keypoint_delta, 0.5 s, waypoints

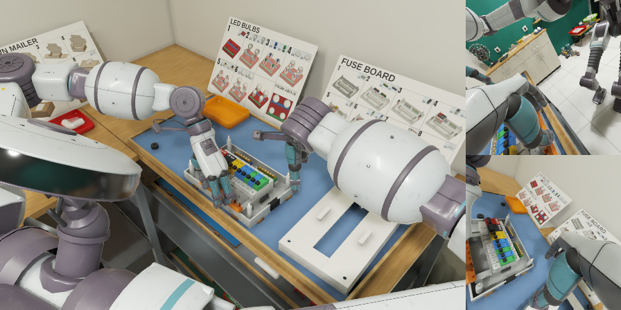R 123 663 710, 0 100 -1, 22 1 98, 60, tips 21 3 153, 21 113 155, 9 54 92. L -96 749 726, 0 100 0, -55 0 83, 56, tips 21 -19 153, 34 -96 154, 9 -96 154. Camera 824, -4 65 76, 100 6 0

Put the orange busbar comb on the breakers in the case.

R500500500499500496501500505t500500500i500500500m500500500 L499511500499501504504501497t499500501m500500500
